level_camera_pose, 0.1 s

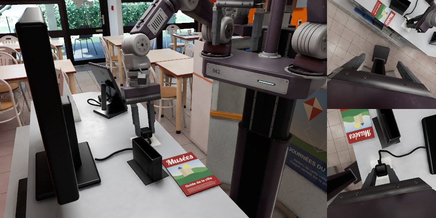R -61 395 692, 8 98 -19, -91 -1 -42, 35. L 201 133 732, 0 100 0, -71 0 71, 110. Camera 434, 0 42 91, 100 1 0
R485599423508598481409499458035 L550533433500600500429500571110

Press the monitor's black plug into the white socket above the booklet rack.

R485599423511596475409500458025
